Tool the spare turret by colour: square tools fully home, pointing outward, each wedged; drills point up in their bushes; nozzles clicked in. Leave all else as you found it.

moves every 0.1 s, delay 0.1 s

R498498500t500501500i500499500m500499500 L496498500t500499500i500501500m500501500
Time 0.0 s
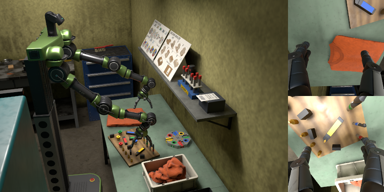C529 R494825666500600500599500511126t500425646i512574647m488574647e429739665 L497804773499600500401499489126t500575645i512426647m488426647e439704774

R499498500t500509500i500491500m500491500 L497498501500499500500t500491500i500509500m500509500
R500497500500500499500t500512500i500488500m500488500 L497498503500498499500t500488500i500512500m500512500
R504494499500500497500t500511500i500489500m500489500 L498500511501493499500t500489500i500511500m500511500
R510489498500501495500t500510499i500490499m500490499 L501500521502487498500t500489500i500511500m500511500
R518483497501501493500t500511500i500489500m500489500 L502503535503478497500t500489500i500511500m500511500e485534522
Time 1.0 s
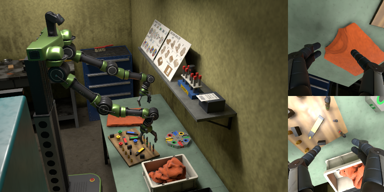C529 R507815664516599501598484508079t500451646i512548647m488548647e430739664 L500806795503600508418507443077t500548646i512453647m488453647e432718787

R529462491501502486500t500504500i500495500m500495500 L486496556503456494500t500477496i500518498m500518498
R529461491501502487500 L485491554502456494500t500496499i500503499m500503499
R527460491501502487500 L484485553501456493500t500477495i500519497m500519497
R526459490501501487500 L483481552499456492500t500508502i500495501m500495501
R523459490501501487500 L480475551497457491500t500508501
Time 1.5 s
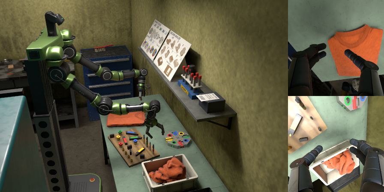C529 R523796660538593502593462505070t500456646i512543647m488543647e431738662 L494804823504599515481515403039t500527643i512471645m488471645e416735799

R522458490501502487500 L479468550496457490500
R520456490500502487500 L478461549495458489500t500506500i500496500m500496500
R519455489500502486500 L477456547494460488500
R517456489500501487500 L477453544493464487500
R515457489500501487500 L477452540493467487500
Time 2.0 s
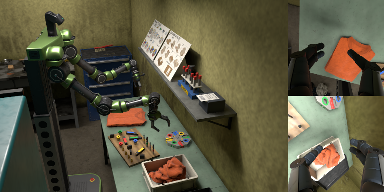C529 R533777656556583501583444502070t500456646i512543647m488543647e431737660 L485788845512599511545505411059t500539645i512462647m488462647e401746806

R513461490500501489500 L479457534493473489500
R509468492500501491500 L482464526494479491500
R506478494500501493500 L487474517496486493500
R503487496 L492484509498492496500
L496492504
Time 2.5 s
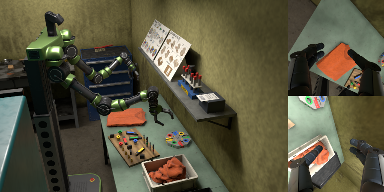C529 R538763652566575500575434501070t500456646i512543647m488543647e432737658 L478773858522597508572489431059t500539645i512462647m488462647e392749811

R499497499 L498497501500499499500
hold
hold
L499499499
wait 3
R498499498 L498498498
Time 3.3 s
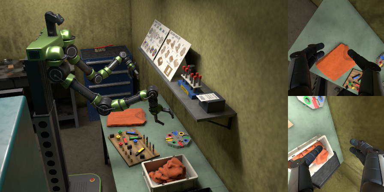C529 R539762652568574500574433501070t500456646i512543647m488543647e432737658 L478771859524597508574487434059t500539645i512462647m488462647e391750811

hold
hold
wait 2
R499501499 L499501499
R499506499e501505500 L499506499e502506500
R498514499e501513500 L499514499e502513500
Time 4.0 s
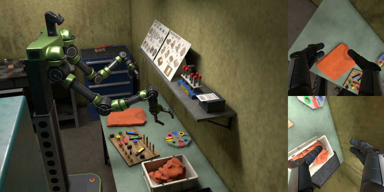C529 R538762652568574500574432501070t500456646i512543647m488543647e432737658 L477771859524597508574487434059t500539645i512462647m488462647e391750811

R498522500e501520500 L499521499e502520500
R499527500e500523500 L499527500e501524500
R499528500e501525500 L499528500e501525500
R499528499e501525500 L499528499e501526500
R499525499e501525500 L499525499e501525500
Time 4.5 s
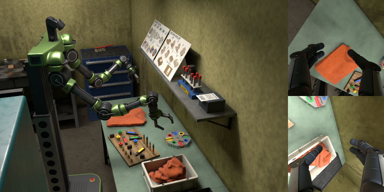C529 R538772652567574500574433501070t500456646i512543647m488543647e431746658 L477781859524597508574487434059t500539645i512462647m488462647e391758811

R499526499e501524500 L499526499e501525500
R499525499e501524500 L499525499e501524500
R498524499e501524500 L499524499e501524500
R499524499e501524500 L499524499e502524500
R499524499e502524500 L499523499e502524500
